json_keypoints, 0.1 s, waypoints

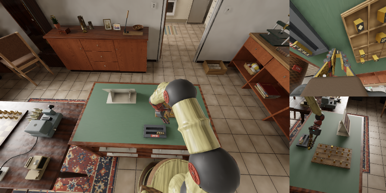R 483 112 41, -9 -49 -87, 98 -18 0, 14. Base. Camera 50 212 942, 58 14 -81, 23 -97 0
{"arm": {"points": [494.8, 170.3, 144.7, 466.5, 114.8, 40.8, 500.3, 108.5, 40.6]}, "base": [0.0, 0.0, 0.000]}

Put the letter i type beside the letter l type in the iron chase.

{"arm": {"points": [492.8, 161.2, 167.2, 468.2, 112.2, 59.4, 497.2, 106.8, 59.3]}, "base": [-0.1, 0.7, 0.000]}
